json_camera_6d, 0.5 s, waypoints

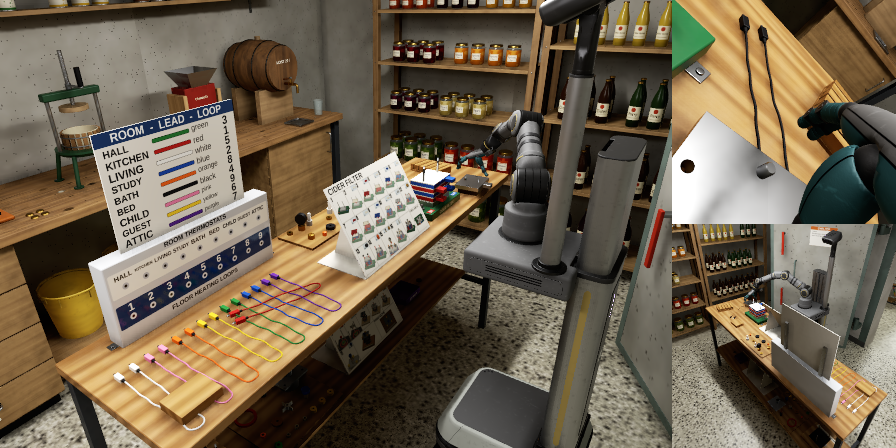R 566 -213 2085, 3 89 46, -72 -30 63, 81, tips 13 -26 93, 18 105 94, 3 106 95. Base. Camera 823, -4 -90 -44
{"arm": {"position": [0.566, -0.213, 2.085], "rotation": [-0.696, 0.350, -0.627, -0.717, -0.298, 0.630], "gripper": 0.081, "thumb": [0.013, -0.026, 0.093], "index": [0.018, 0.105, 0.094], "middle": [0.003, 0.106, 0.095]}, "base": [0.000, 0.000, 0.000]}

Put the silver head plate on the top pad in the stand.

{"arm": {"position": [0.567, -0.176, 2.102], "rotation": [-0.697, 0.335, -0.635, -0.717, -0.295, 0.632], "gripper": 0.081, "thumb": [0.013, -0.020, 0.097], "index": [0.018, 0.099, 0.098], "middle": [0.003, 0.101, 0.097]}, "base": [0.000, 0.000, 0.000]}
